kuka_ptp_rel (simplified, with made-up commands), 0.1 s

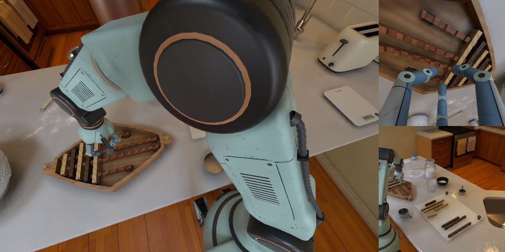R joints -47 23 99 3 42 -39, 341 418 96, 4 23 -97, 11 97 24, 35, tips 0 -19 147, 25 16 146, -24 15 147. Torso joints 276. Base. Camera 37 190 596, 49 -15 -86, -30 -96 0

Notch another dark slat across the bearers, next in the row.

PTP_REL {A1 2.00, A2 -2.67, A3 3.78, A4 -1.05, A5 -1.56, A6 4.67}
GRIP(36.1)
